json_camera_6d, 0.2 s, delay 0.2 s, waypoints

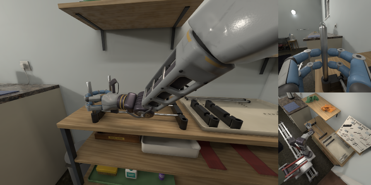R -217 25 414, -95 -8 29, 30 -27 92, 14, tips 18 -15 129, 18 15 130, -18 16 130, -18 -15 130. Base. Head 7 18. Camera 271, 0 -95 -31
{"arm": {"position": [-0.217, 0.025, 0.414], "rotation": [-0.003, -0.960, -0.281, 0.299, -0.269, 0.916], "gripper": 0.014, "thumb": [0.018, -0.015, 0.129], "index": [0.018, 0.015, 0.130], "middle": [-0.018, 0.016, 0.130], "ring": [-0.018, -0.015, 0.130]}, "base": [0.000, 0.000, 0.000], "head": [0.121, 0.313]}

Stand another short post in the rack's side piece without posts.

{"arm": {"position": [-0.187, 0.028, 0.405], "rotation": [-0.009, -0.959, -0.283, 0.301, -0.272, 0.914], "gripper": 0.024, "thumb": [0.018, -0.020, 0.130], "index": [0.018, 0.020, 0.130], "middle": [-0.018, 0.020, 0.131], "ring": [-0.018, -0.020, 0.130]}, "base": [0.000, 0.000, 0.000], "head": [0.118, 0.313]}
